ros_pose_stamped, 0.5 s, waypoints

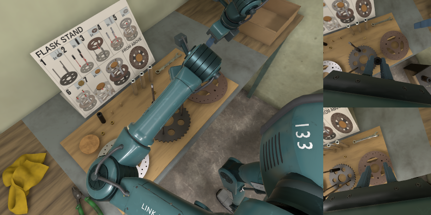R 460 -270 212, 37 -4 -93, -10 -99 0, 36. L 413 -54 235, 39 -31 -87, -61 -80 1, 19. Base. Camera 186 280 724, 38 -37 -85, -74 -67 -3
right_pose: {position: {x: 0.4600, y: -0.2701, z: 0.2123}, orientation: {x: 0.981, y: -0.049, z: 0.189, w: 0.010}}
right_gripper: {position: 0.0357}
left_pose: {position: {x: 0.4125, y: -0.0542, z: 0.2352}, orientation: {x: 0.916, y: -0.308, z: 0.243, w: 0.086}}
left_gripper: {position: 0.0186}
base: {forward: 0.0000, left: 0.0000, turn_left: 0.000}

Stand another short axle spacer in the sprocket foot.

right_pose: {position: {x: 0.4599, y: -0.2701, z: 0.2123}, orientation: {x: 0.981, y: -0.049, z: 0.189, w: 0.010}}
left_pose: {position: {x: 0.4110, y: -0.0537, z: 0.1321}, orientation: {x: 0.916, y: -0.308, z: 0.244, w: 0.086}}
left_gripper: {position: 0.0004}
base: {forward: -0.0001, left: 0.0002, turn_left: 0.000}
